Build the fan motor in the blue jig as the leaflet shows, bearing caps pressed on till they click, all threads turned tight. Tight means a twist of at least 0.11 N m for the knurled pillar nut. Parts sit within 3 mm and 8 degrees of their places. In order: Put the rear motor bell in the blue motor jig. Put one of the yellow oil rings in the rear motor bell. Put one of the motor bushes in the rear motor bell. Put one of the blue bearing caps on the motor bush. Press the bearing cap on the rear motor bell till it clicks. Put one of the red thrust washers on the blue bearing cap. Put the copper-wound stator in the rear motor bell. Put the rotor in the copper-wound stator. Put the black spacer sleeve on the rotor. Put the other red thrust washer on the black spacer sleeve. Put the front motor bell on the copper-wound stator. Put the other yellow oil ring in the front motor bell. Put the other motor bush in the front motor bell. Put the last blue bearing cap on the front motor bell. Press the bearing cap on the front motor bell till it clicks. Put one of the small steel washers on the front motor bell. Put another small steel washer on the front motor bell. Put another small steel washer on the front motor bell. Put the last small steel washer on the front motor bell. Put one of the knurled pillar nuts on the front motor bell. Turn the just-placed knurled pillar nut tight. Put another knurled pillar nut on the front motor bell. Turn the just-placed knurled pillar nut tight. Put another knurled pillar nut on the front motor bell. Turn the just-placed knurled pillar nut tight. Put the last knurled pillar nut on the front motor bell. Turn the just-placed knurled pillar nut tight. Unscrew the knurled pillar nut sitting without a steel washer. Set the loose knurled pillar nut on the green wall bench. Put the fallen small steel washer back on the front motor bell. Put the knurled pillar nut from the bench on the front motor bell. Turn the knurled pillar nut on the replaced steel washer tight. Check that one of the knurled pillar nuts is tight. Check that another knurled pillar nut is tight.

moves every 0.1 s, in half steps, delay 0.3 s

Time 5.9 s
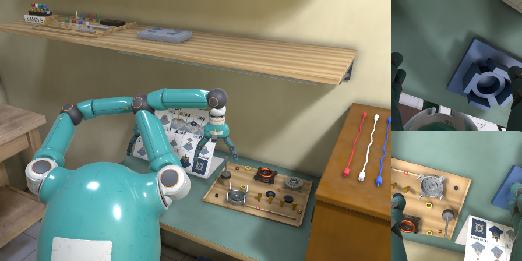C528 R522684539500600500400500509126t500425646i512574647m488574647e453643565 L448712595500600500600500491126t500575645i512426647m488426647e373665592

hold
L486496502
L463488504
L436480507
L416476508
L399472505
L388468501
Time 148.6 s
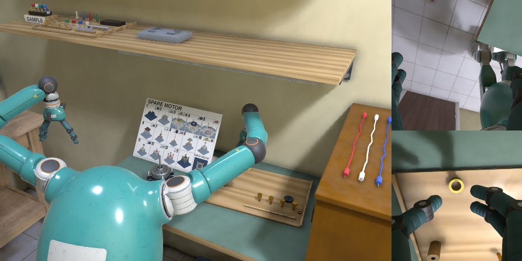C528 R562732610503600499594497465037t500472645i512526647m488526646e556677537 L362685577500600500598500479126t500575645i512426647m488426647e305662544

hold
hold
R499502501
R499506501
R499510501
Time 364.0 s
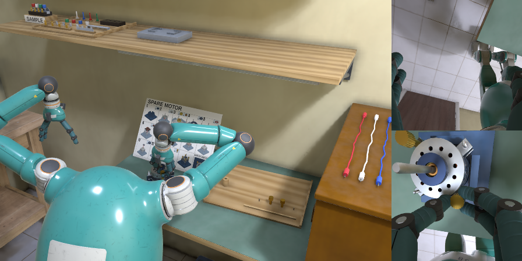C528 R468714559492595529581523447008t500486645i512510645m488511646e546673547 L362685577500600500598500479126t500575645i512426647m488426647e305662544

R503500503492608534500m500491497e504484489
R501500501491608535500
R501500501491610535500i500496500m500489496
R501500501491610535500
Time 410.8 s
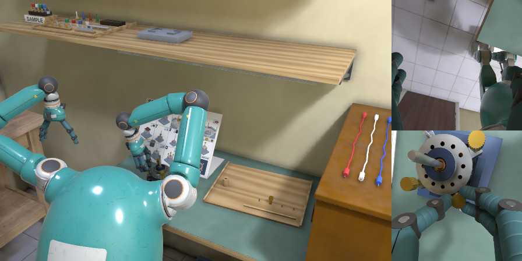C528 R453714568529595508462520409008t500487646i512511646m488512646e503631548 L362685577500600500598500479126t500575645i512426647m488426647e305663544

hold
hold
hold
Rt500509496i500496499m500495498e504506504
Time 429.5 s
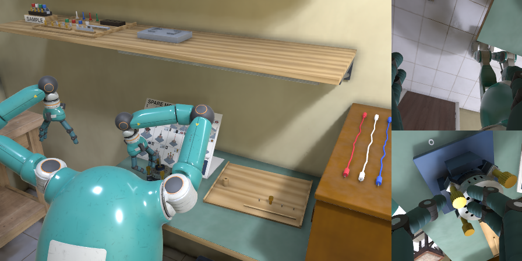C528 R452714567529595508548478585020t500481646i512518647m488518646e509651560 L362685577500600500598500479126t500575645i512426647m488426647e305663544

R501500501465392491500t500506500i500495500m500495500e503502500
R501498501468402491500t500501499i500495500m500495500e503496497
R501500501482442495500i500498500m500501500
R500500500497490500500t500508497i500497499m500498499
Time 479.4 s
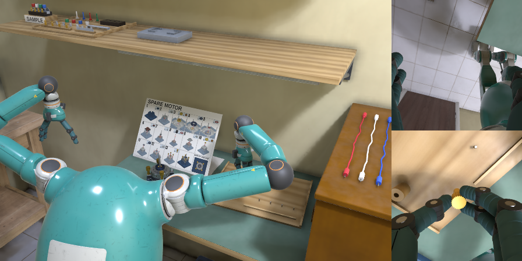C528 R543716557504600496567495426008t500487645i512512647m488511646e568665491 L362685577500600500598500479126t500575645i512426647m488426647e305662544

R424480519501402501500e486474544
R424484519499402501500
R424484519499400501500
R427486520499402501500
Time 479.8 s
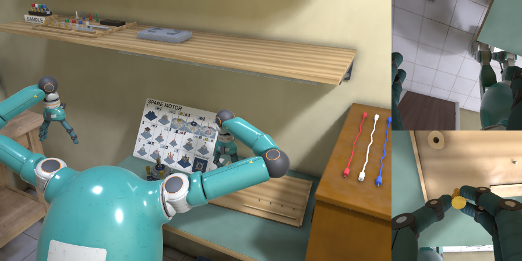C528 R529712561506600499598494481008t500487645i512512647m488511646e565660500 L362685577500600500598500479126t500575645i512426647m488426647e305662544

R427486520499402501500e477478552
R424486519500400500500e474478552
R424488519500402500500e470478553
R425490518499404501500
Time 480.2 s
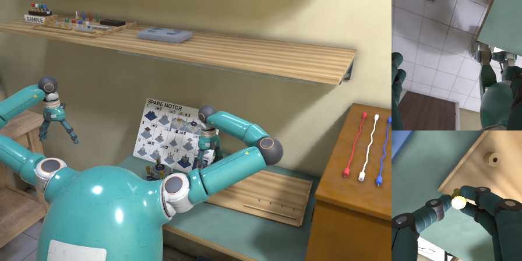C528 R510708565504600503580495560008t500487645i512512647m488511646e561655512 L362685577500600500598500479126t500575645i512426647m488426647e305662544

R427490520499404501500
R429496520500404500500
R429500520500406500500e466496555
R432504517500410500500e463496552
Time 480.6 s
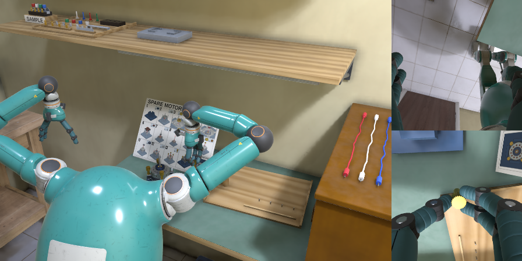C528 R496706569502600505528495596008t500487645i512512647m488511646e554652525 L362685577500600500598500479126t500575645i512426647m488426647e305662544

R445510514500428500500e471502542
R461518510499448501500e478508533
R480514507499472501500
hold
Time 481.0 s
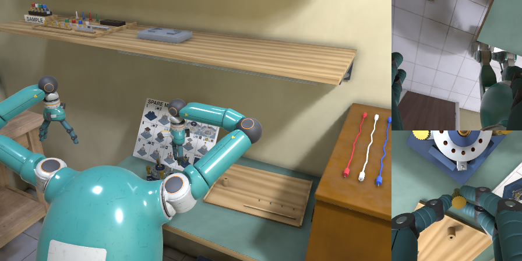C528 R480707573498600505456495590008t500487645i512512647m488511646e547652536 L362685577500600500598500479126t500575645i512426647m488426647e305662544

hold
R501498499501500501500
hold
R500500500
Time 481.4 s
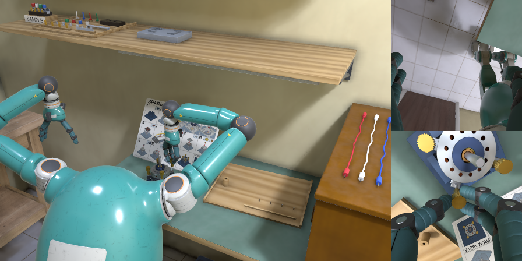C528 R477709574497600504445496584008t500487645i512512647m488511646e545653538 L362685577500600500598500479126t500575645i512426647m488426647e305663544

R497504500
R495508497
R496508498
R497508500
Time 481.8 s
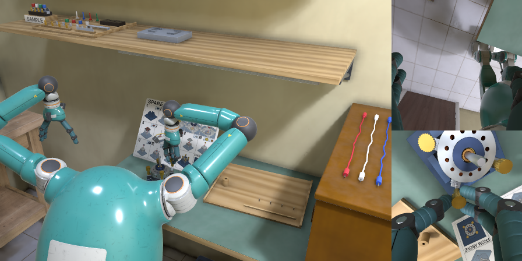C528 R477709574497600504445495584008t500487645i512512647m488511646e545653538 L362685577500600500598500479126t500575645i512426647m488426647e305663544

R500510500
R500512500
R500512500
R500510500
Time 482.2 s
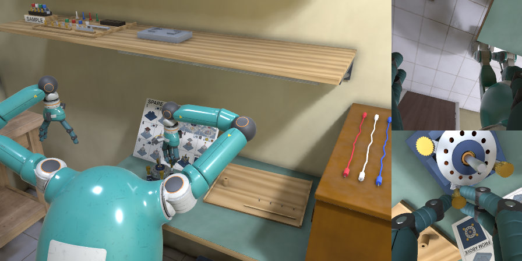C528 R476710574497600504445495584008t500487645i512512647m488511646e545653539 L362685577500600500598500479126t500575645i512426647m488426647e305663544

R500510500
R500510500
hold
R499498501
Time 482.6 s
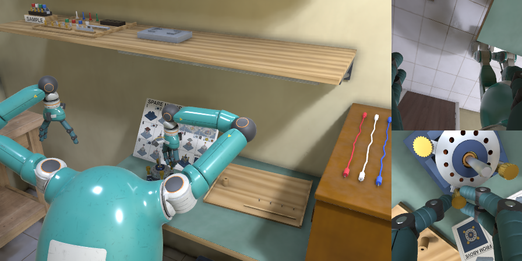C528 R477713574497600504445495584008t500487645i512512647m488511646e545654539 L362685577500600500598500479126t500575645i512426647m488426647e305663544

hold
hold
hold
hold
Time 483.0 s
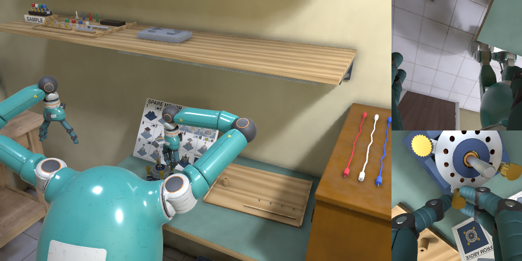C528 R477713574497600504445495584008t500487645i512511646m488511646e546655539 L362685577500600500598500479126t500575645i512426647m488426647e305663544

hold
R500500500491546514500t500510496i500492497
R501502501480592529500t500512495i500491496m500492497
R503502503470608535500e532514469
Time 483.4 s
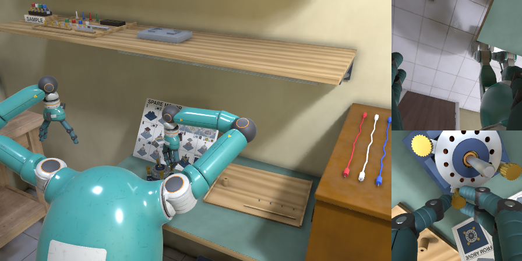C528 R477713574496600504448495586008t500487645i512511646m488511646e546655539 L362685577500600500598500479126t500575645i512426647m488426647e305663544

R503502503464606532500i500491496
R501502501466606516500
R499500501467606502500e501488489
R496500501468606494500
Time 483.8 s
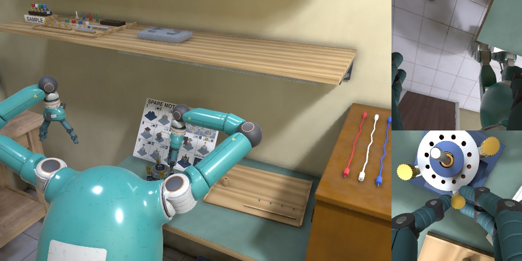C528 R477713574474596494515510598007t500486645i512511646m488510646e552658534 L362685577500600500598500479126t500575645i512426647m488426647e305662544

R496500501466606492500
R497498500469606492500t500514494i500493498m500494499e492478494
R499500501469606492500
R499500501468606494500
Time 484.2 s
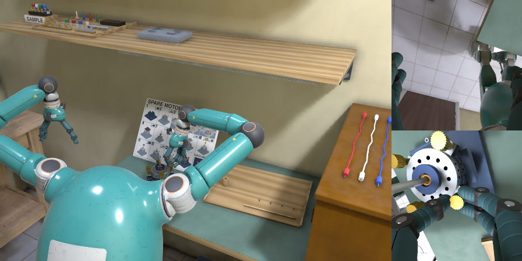C528 R476713574471595492580529553008t500486646i512510645m488511646e551655532 L362685577500600500598500479126t500575645i512426647m488426647e305663544

R499500501468606494500t500512495i500495499e490478495
R499500501466604492500t500513494i500494498m500491496
R500500500466604492500
R500502500469606492500e491478492
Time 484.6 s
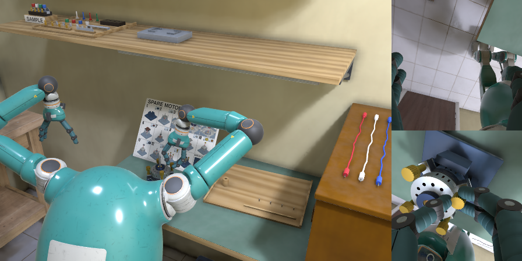C528 R476713575470595493593527473008t500486645i512510645m488512647e550650530 L362685577500600500598500479126t500575645i512426647m488426647e305662544

R500502500469606492500
R500502500468606494500m500490495
R500502500466606492500e496494498
R500500497466606492500e500500500
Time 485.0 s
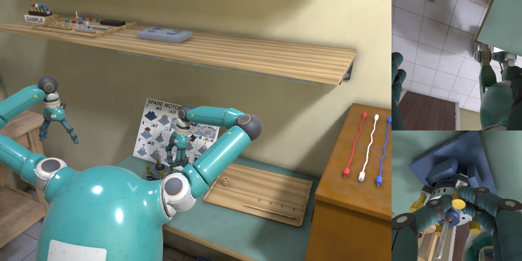C528 R477713575470595493537504407007t500488645i512510645m488512647e548646529 L362685577500600500598500479126t500575645i512426647m488426647e305662544

R500500497469606492500i500493498m500488495
R500502497469606492500e503504500
R499502499466606492500
R499500499468604494500e501504501
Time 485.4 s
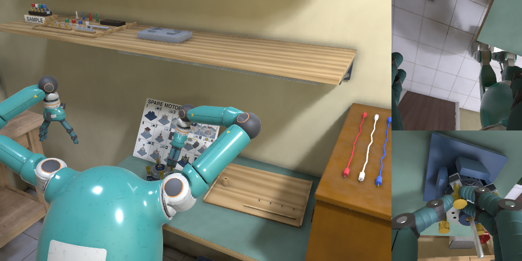C528 R477713575471595493469484406006t500489644i512511646m488513647e547644528 L362685578500600500598500479126t500575645i512426647m488426647e305662544

R497500497471598494500t500509497i500491497m500487495
R497500500480562496500
R497500500492524499500
hold
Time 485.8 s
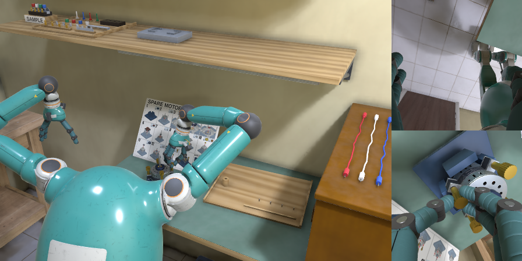C528 R478713574471595493413470460006t500489643i512511647m488513647e547645528 L362685577500600500598500479126t500575645i512426647m488426647e305663544

hold
R500500500500500500500
hold
hold
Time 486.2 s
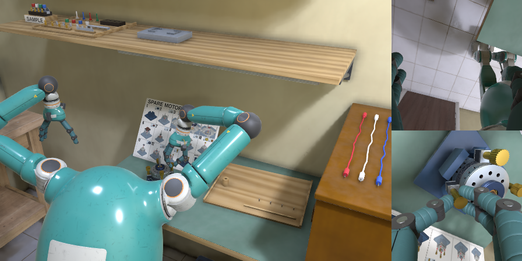C528 R478713574471595493409470471006t500489644i512511647m488513647e547644528 L362685577500600500598500479126t500575645i512426647m488426647e305662544

hold
R499500501t500508497i500493496m500489495
R496502501501490501500t500503499i500497499m500495498
R496502501512454505500t500499500i500501500m500501500
R497502503525416507500t500498500i500502500m500502500
R497502503531398508500t500498500i500503500m500504500
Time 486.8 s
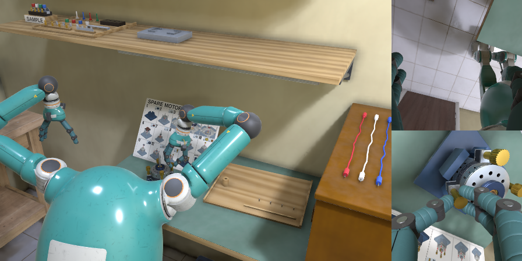C528 R478713574471595493410470468007t500488644i512511647m488513647e547644528 L362685577500600500598500479126t500575645i512426647m488426647e305662544

R496500501531394508500t500497500i500504500m500504500e505518509
R497500500531394508500t500492500i500510499m500508499
R499500501531396508500t500490501m500506500
R499500501531396508500t500494501i500506500m500504500e507516507
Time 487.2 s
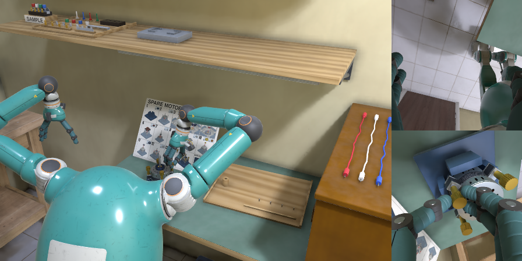C528 R477713575471595492463481409015t500484644i512515647m488517647e549649530 L362685577500600500598500479126t500575645i512426647m488426647e305663544

R497500500531396508500t500499501i500502500m500501500
R499500499532394509500
R499502499531396508500t500501500e507518505
R499500499531396508500
